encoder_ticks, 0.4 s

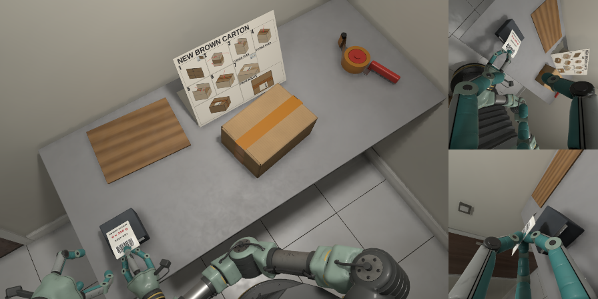R joints 46 -5 -69 77 3 -121 -53, 633 -8 166, 87 -45 -21, -17 12 -98, 0, tips 0 -8 147, 6 4 146, -6 4 146. L joints 107 26 -87 66 -88 95 -27, 611 70 424, 9 -54 -84, 74 -53 41, 72, tips 0 43 147, 38 -22 147, -38 -22 147. Torso joints 421. Base. Camera 314 -13 1252, 19 -35 -92, -88 -47 0
2568,1990,1262,2919,2087,666,1441,0,0,-8,147,6,4,146,-6,4,146,3266,2345,1054,2803,1045,3127,1745,72,0,43,147,38,-22,147,-38,-22,147,421,0,0,2048

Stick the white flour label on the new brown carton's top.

2584,2188,1188,3177,2091,875,1442,0,0,1,143,-3,-2,140,4,-2,141,3269,2345,1030,2843,1020,3127,1802,41,0,29,146,26,-15,146,-25,-15,146,421,0,0,2048
